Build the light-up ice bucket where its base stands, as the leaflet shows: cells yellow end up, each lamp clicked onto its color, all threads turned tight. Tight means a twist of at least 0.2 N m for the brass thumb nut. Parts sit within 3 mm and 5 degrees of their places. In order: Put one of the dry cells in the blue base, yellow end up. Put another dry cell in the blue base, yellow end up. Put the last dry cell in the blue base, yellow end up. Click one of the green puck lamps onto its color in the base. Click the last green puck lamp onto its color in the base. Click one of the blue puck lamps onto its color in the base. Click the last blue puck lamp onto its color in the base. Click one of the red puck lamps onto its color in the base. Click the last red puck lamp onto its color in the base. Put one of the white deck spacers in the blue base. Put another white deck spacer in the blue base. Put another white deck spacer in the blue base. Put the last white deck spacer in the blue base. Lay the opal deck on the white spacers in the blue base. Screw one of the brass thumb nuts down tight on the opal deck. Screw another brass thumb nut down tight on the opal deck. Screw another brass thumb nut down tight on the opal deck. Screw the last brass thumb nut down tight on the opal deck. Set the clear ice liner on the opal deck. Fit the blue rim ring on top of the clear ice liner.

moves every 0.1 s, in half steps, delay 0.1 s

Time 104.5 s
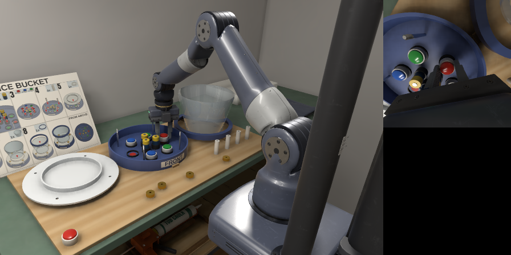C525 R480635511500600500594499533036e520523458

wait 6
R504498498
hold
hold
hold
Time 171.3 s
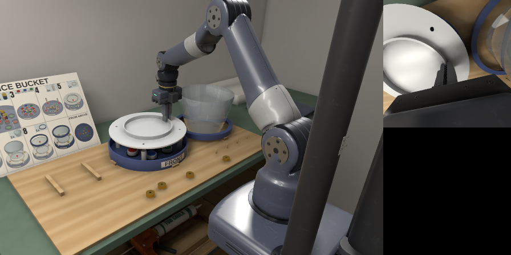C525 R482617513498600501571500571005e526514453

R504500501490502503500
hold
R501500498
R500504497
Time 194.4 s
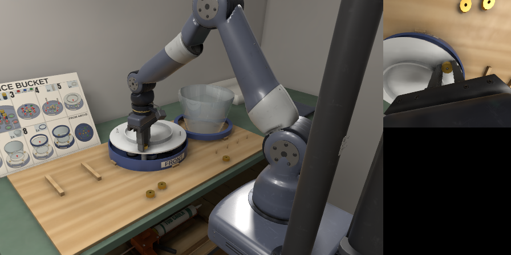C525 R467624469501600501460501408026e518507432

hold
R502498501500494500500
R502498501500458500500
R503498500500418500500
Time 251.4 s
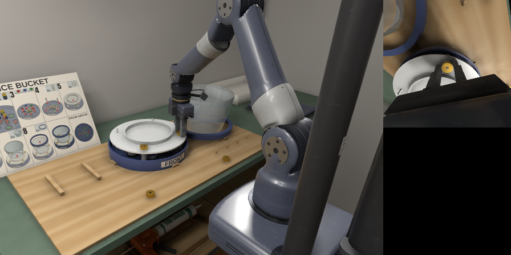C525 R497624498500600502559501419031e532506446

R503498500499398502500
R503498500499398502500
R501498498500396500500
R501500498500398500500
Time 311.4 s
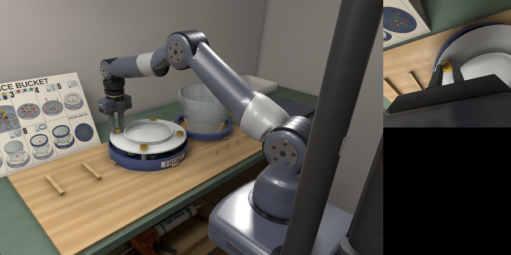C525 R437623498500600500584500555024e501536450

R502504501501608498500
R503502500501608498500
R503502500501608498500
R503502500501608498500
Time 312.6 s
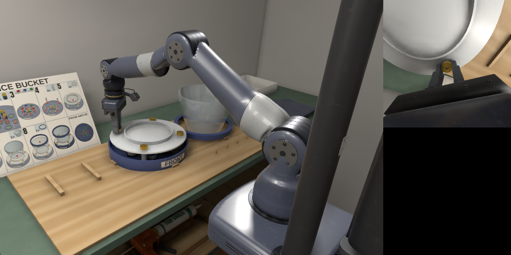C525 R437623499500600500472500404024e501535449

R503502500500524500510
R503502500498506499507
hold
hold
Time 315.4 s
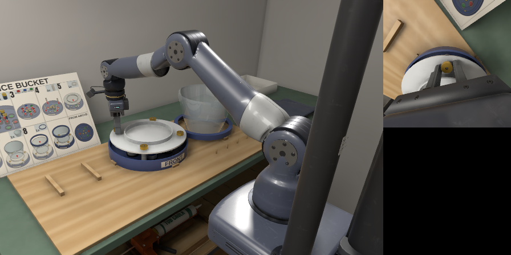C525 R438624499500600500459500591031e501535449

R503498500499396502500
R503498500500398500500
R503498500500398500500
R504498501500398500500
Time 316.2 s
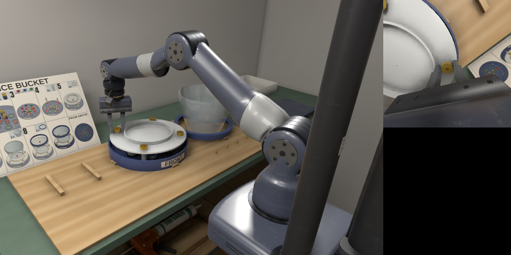C525 R437624498500600500409500459031e501535449

R503500500500470500500
R504500501500490500500
hold
hold
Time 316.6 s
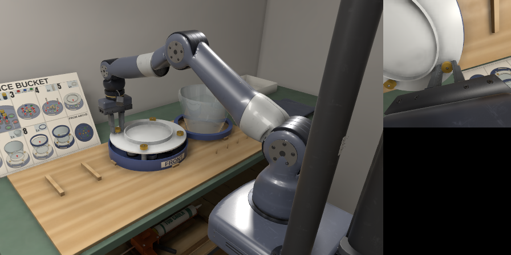C525 R437624499500600500426500433026e501536450

hold
hold
R504500501501544498500
R504500501501588498500
R504500501501604498500
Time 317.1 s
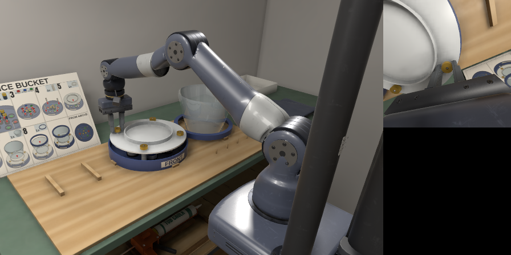C525 R437624498500600500413500451026e501536450

R504500501501604498500
R504500501501604498500
R504500501500604497500
R504500501500606497500
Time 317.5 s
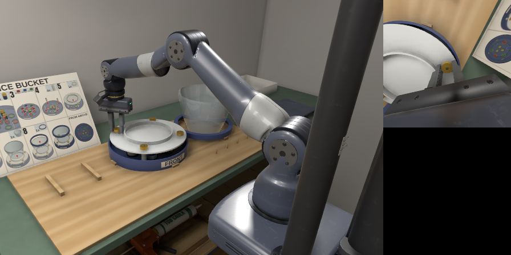C525 R437624499500600500404500528026e501535450

R504498501501604498500
R504498501501604498500
R504498501500602497500
R504498501500604497500
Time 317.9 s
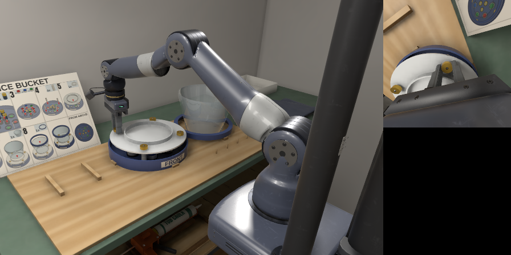C525 R437624499500600500452500588026e501535449

R504498501498604499500
R504498501500602500500
R504498501500602500500
R504498501498604499500
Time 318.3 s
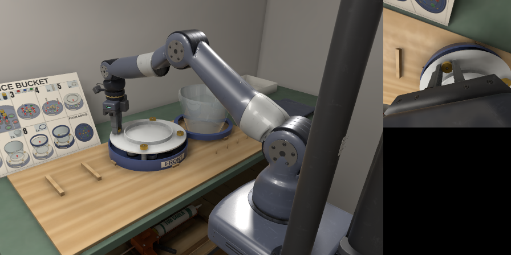C525 R437624499500600501529500596026e501535449

R504498501500604497500
R504498501501604498500
R504498501500604500500
R504498501500604500500
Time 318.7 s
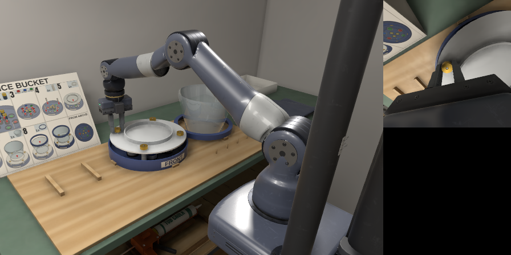C525 R437624499500600500588500548026e501535449

R504498501501604498500
R504498501501604498500
R504498501501604498500
R504498501501604498500
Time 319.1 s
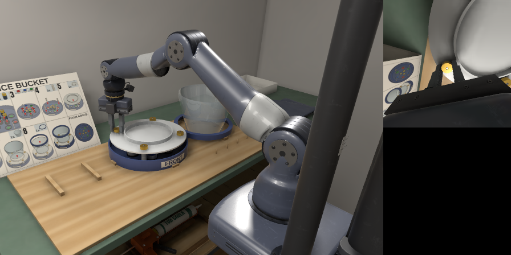C525 R437624499500600500595500470026e501535449

R504498501500604497500
R504498501500604497500
R504498501501604498500
R504498501501602498500
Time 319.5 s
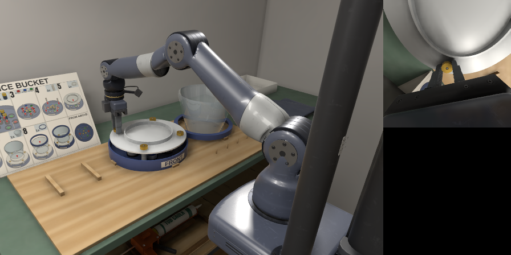C525 R437624499500600500546500411026e501535449

R504498501500604497500
R504498501498604499500
R504498501500596500500
R504498501500562500500
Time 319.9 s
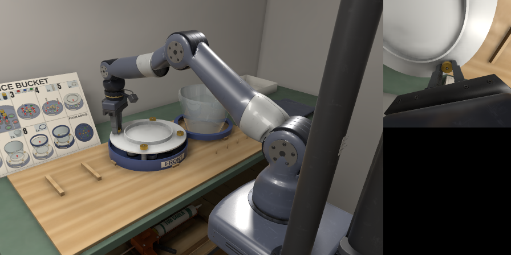C525 R437624499500600500470500404026e501536450

R504498501500520500510
R504498501500504500505
hold
hold
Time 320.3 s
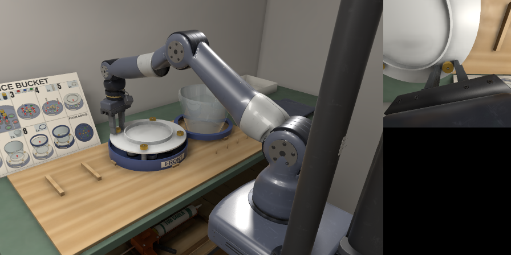C525 R438624499500600500453500412036e501535450

R501498498
hold
R501498498500492500500
R501498498500456500500
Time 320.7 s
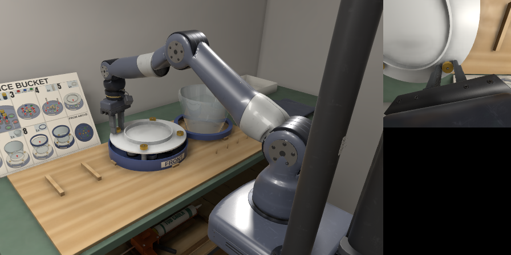C525 R438624499500600500454500411031e501535450

R503498500500418500500
R503498500500402500500
R503498500499398502500
R501498498499398502500
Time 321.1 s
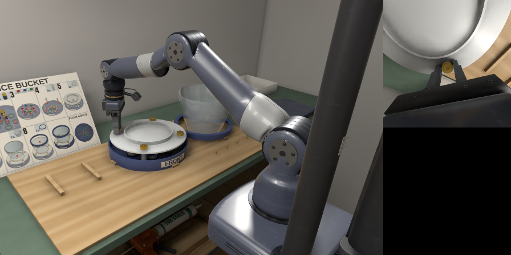C525 R438624499501600500513500401031e501536450

R503498500500396500500
R503498500500396500500
R503498500499398502500
R503498500499398502500
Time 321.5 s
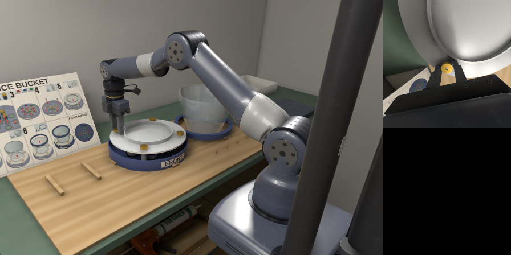C525 R438624499501600500580499440031e501536449

R503498500499398502500
R503498502500398500500
R502498501502398501500
R501498498500396500500
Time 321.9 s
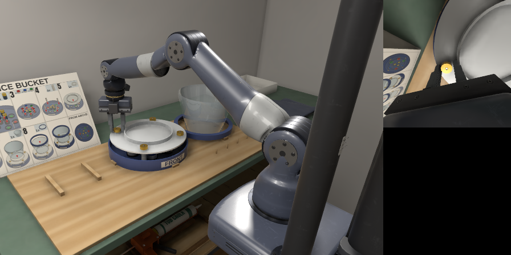C525 R438624499501600500599499513031e501535450

R503498500500398500500
R504498501499398502500
R503498500499398502500
R501498498500398500500
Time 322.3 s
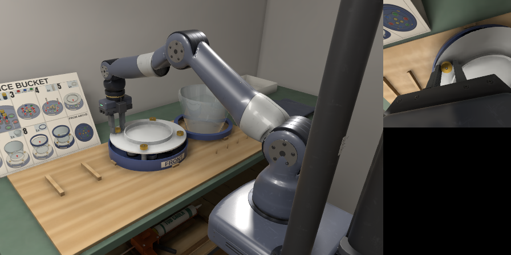C525 R438624499500600500553500585031e501535450

R501498498500398500500
R503498500500398500500
R503498500500398500500
R503498500499398502500
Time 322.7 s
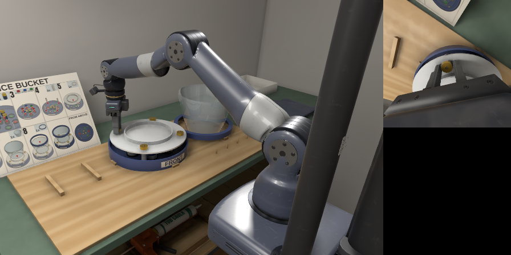C525 R438624499501600500487500599031e501535449

R501498498499398502500
R503498500502396501500
R503498500502398501500
R503498500500398500500
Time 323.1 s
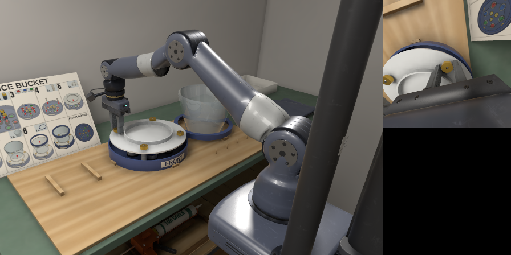C525 R438624499500600500421500562031e501535449

R503500500500398500500
R503498500499400502500
R503498500499398502500
R503498500500396500500
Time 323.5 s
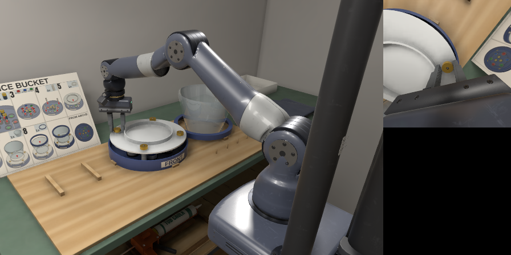C525 R438624498500600500401500488031e501535450

R503498500500404500470
R503498502500436500500
R502498501500470500500
R503498500500490500500
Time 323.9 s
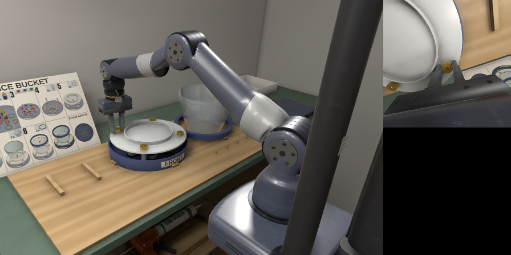C525 R438624498501600500425501434025e501536450

hold
hold
R504498501502544501500
R504498501502588501500
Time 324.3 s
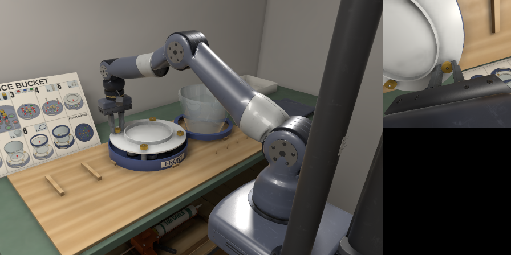C525 R438624498501600500422501437025e501536450

R504498501500602500500
R504498501500606500500
R504498501500606500500
R504498501500604500500
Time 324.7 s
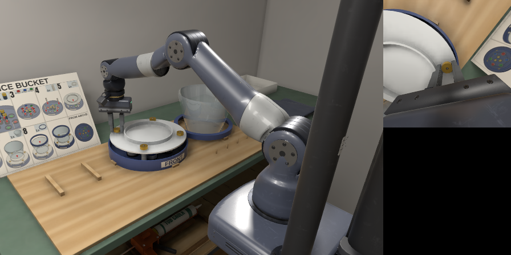C525 R437624498500600500400500509025e501535449

R504498501501604498500
R504498501501604498500
R504498501500604500500
R504498501500606500500
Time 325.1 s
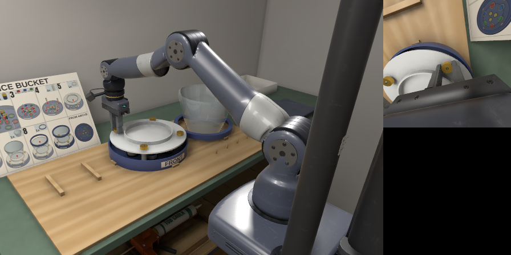C525 R437624498500600500435500576025e501535449

R504498501498604499500
R506498499498602499500
R506498499500606497500
R506498499500604497500
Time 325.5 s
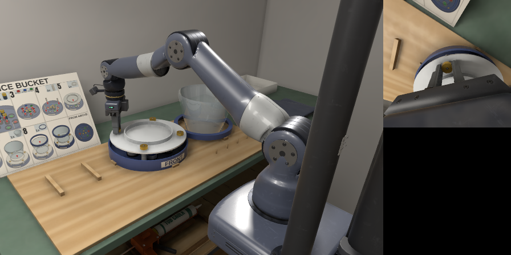C525 R437624499500600500509500600025e501535449

R506498499500604500500
R506498499500606500500
R506498499498604499500
R506498499500604497500
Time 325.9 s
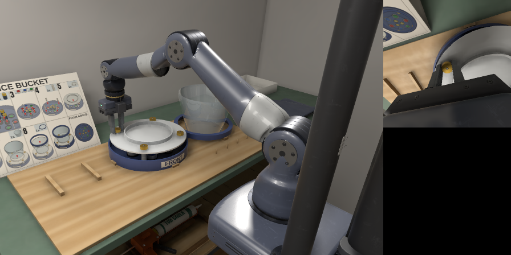C525 R437624499500600501577500563025e501535449

R506498499501604498500
R506498499501606498500
R504498498498606499500
R504498498498604499500
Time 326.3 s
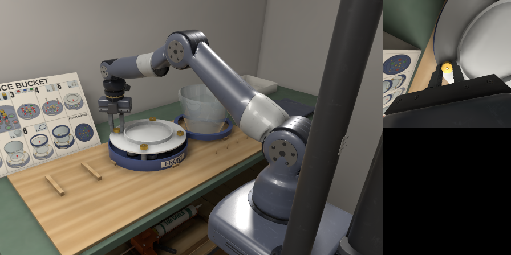C525 R437624499500600501600500490025e501535449

R504498498500604497500
R504498498501602498500
R504498498500604500500
R504498498500604500500
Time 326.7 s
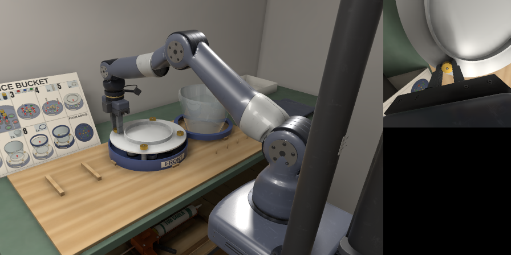C525 R438624499501600501563500422025e501535449

R503498500500602500500
R503498500500604500500
R503498500500604500500
R503498500498596499500
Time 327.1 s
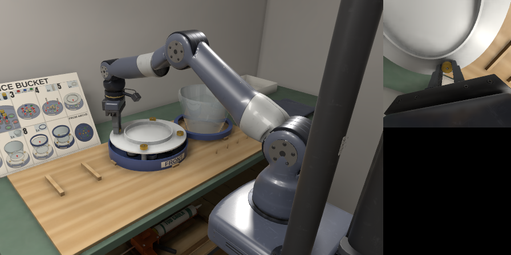C525 R438624498500600500489500401025e501535449

R503496500498560499500
R503496500500522500510
R503496500500502500506
R503498500500492500500
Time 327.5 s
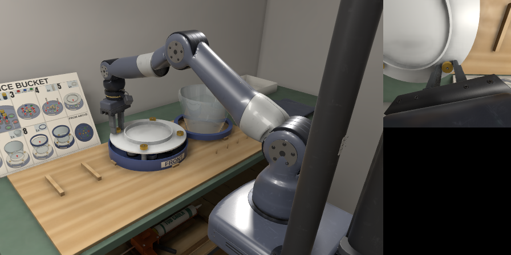C525 R438624498501600500454500411035e501535450

R502500501500456500500
R503498500500418500500
R501498498499400502500
R501498498499398502500
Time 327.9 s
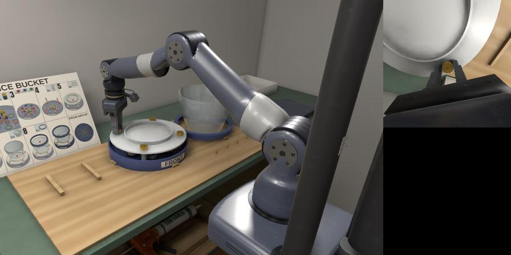C525 R438624499501600500505500400031e501536450

R503498500500398503500
R503498500500396503500
R503498500500398500500
R503500500500398500500
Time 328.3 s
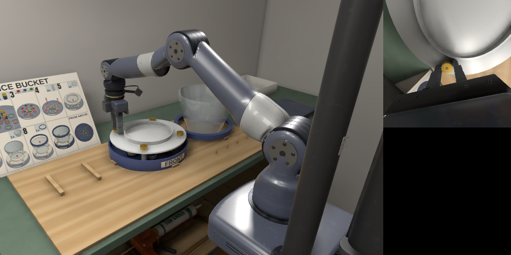C525 R438624499500600500566500425031e501535449

R501498498500396500500
R503498500500398500500
R503498502500396500500
R503498500499398502500
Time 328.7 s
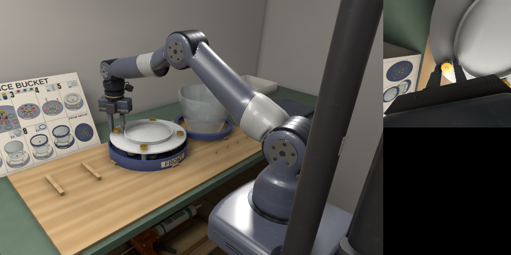C525 R438624499501600501600499493031e501535449

R501498498499396502500
R503498500500396500500
R504498501500398500500
R503498500500400500500
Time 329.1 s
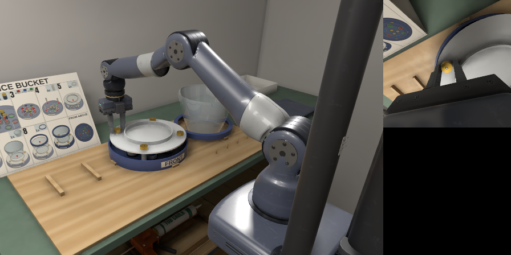C525 R438624499500600500568500573031e501535449

R503498500500398500500
R501498498500396500500
R501498498499398502500
R503498500499398502500
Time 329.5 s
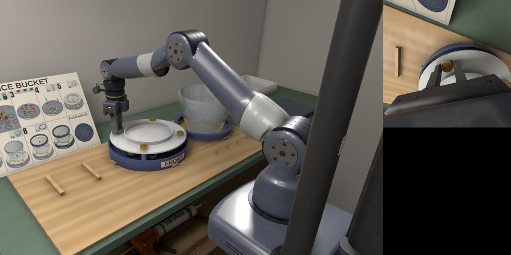C525 R438624498500600500496500600031e501535449

R503498500500398500500
R503498500502398501500
R501498498499396502500
R503498500499396502500
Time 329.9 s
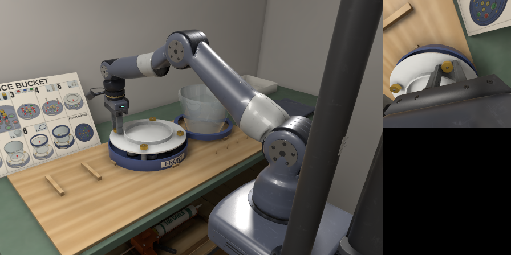C525 R438624498500600500427500568031e501535449

R502500501500398500500
R502498501502398501500
R504498501499398502500
R503498500499400502500
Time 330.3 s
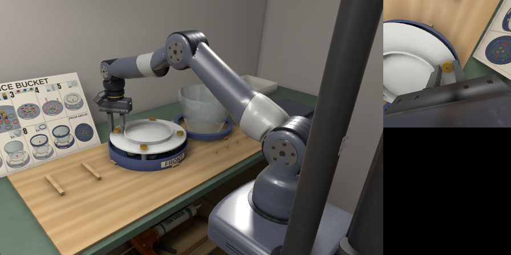C525 R438624499500600500400500507031e501535449

R501498498500396500500
R503498500502404501469
R503498502502436501500
R503498500500470500500
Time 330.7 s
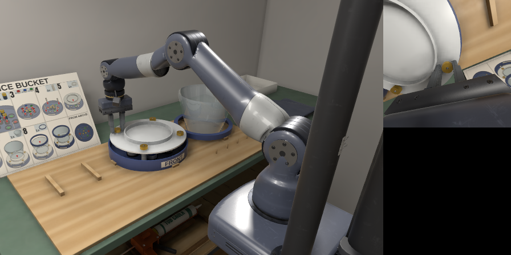C525 R438624498500600500421500439026e501535449

R504498501500490500500
hold
hold
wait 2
R503498500500546500500
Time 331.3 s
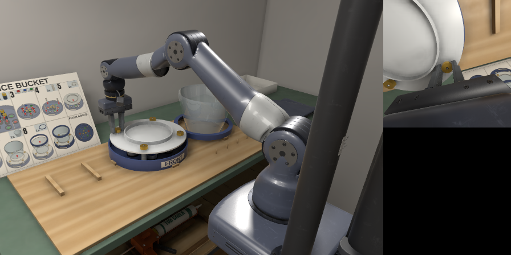C525 R438624498501600500426500433025e501535449

R503498500500590500500
R504498501500602500500
R504498501500602500500
R504498501500602500500
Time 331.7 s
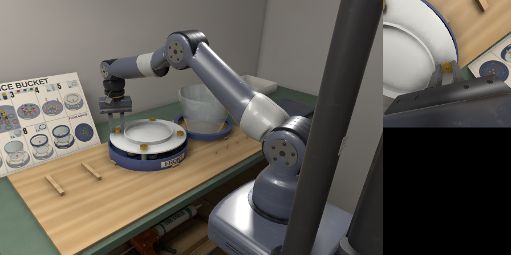C525 R437624498500600500402500480025e501535449

R504498501500604500500
R504498501500602497500
R504498501500604497500
R504498501501604498500
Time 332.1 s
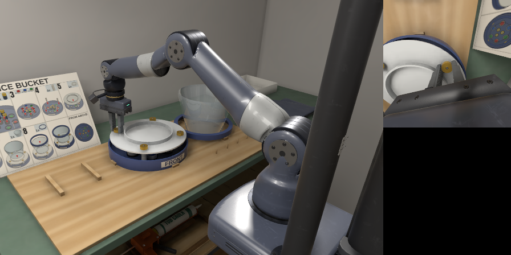C525 R437624498500600500416500555024e501535449

R504498501501604498500
R504498501498602499500
R504498501498604499500
R504498501500604497500
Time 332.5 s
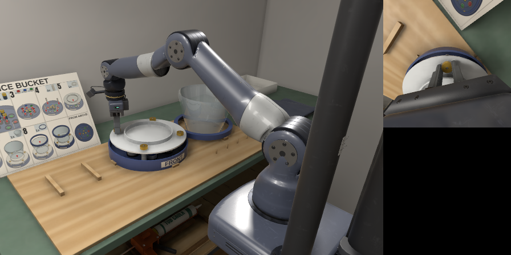C525 R437624499500600500480500598024e501535449

R504498501500604497500
R504496501500602500500
R504496501500602500500
R504496501500604500500
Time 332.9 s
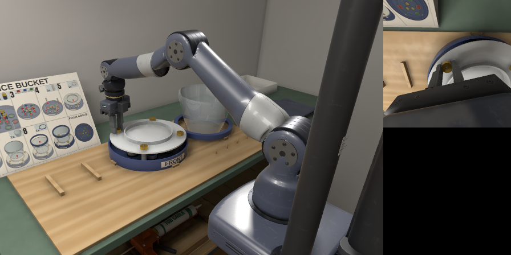C525 R437624499500600500555500583024e501535449

R504496501501604498500
R504496501500602497500
R504496501498604499500
R504496501501606498500
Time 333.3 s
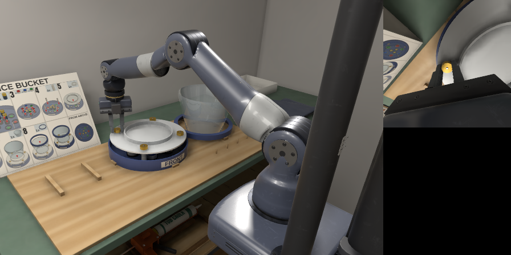C525 R437624499500600500598500520024e501535449

R504496501501604498500
R504496501501602498500
R504496501501604498500
R504496501500604497500
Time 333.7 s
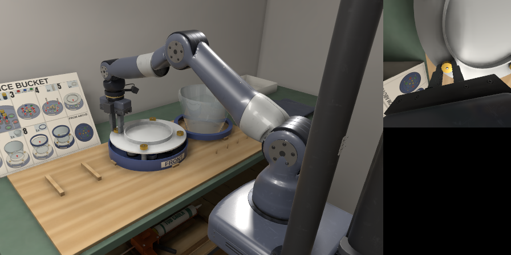C525 R437624499500600500582500443024e501535449

R504496501500602497500
R504496501500604497500
R504496501501604498500
R503496500501602498500
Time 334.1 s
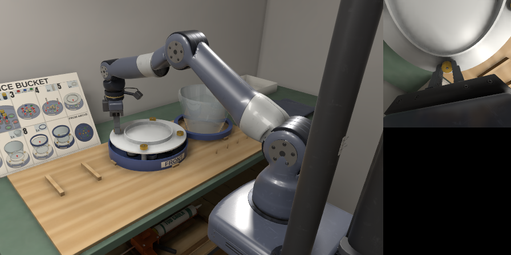C525 R437624499500600500509500400024e501535450

R503496500501598498500
R504496501500560500500
R504496501500522500510
R504496501500504500507
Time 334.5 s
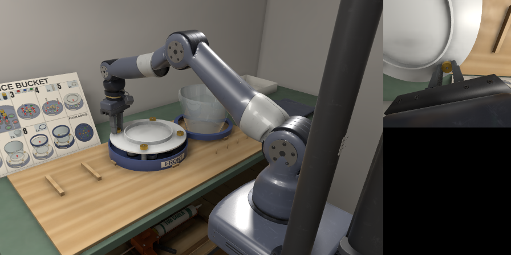C525 R437624498500600500455500411024e501535449

hold
hold
R501500498500492500500
R501498498500456500500
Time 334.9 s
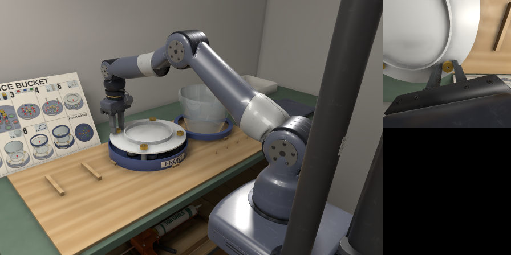C525 R438624499500600500453500412031e501535450

R501498498500416500500
R503498500500400500500
R503498500500398500500
R503498500500398500500
